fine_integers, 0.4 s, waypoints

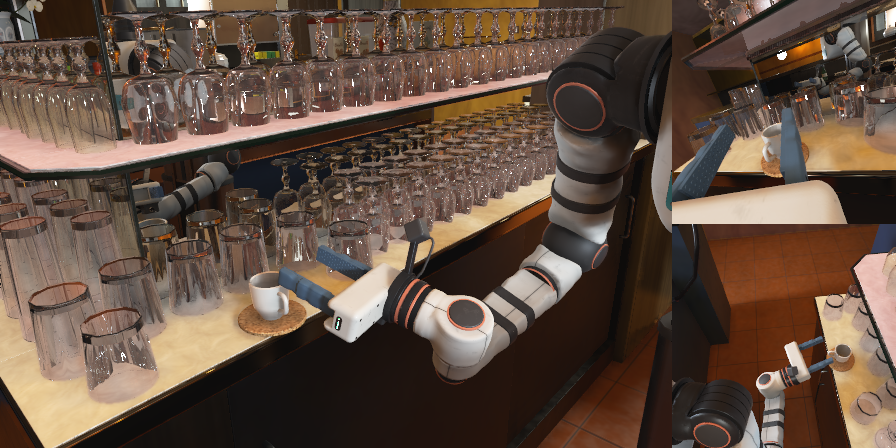R 315 -392 100, 37 -90 25, -92 -38 0, 72. Camera 657 175 392, -51 -79 -35, -83 55 -4
31531,-39240,10021,12583,-8488,16360,7165

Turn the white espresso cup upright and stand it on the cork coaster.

31292,-38737,10390,12541,-8452,16371,7165
